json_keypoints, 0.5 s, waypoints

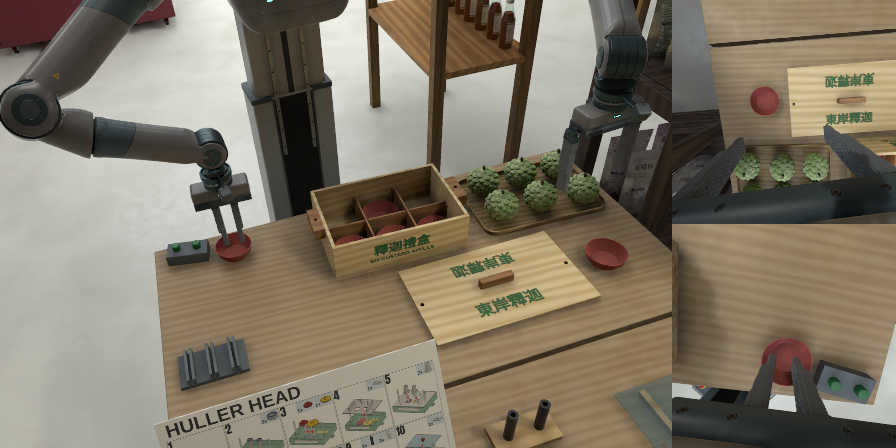R 284 -280 777, 0 1 -100, -10 -100 -1, 26. L 624 440 949, 0 0 -100, 0 -100 0, 128. Base. Camera 1349 -341 1692, -72 22 -66, 35 93 -8
{"right": {"points": [284.2, -280.6, 897.5, 286.6, -257.2, 777.6, 282.0, -302.8, 777.4]}, "left": {"points": [623.8, 439.6, 1068.7, 623.6, 365.7, 948.7, 623.6, 513.7, 948.8]}, "base": [0.0, 0.0, 0.000]}

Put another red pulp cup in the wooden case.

{"right": {"points": [278.4, -286.2, 882.1, 280.8, -263.0, 762.2, 276.3, -308.7, 762.1]}, "left": {"points": [624.1, 440.1, 1068.3, 623.9, 366.1, 948.3, 623.9, 514.1, 948.3]}}
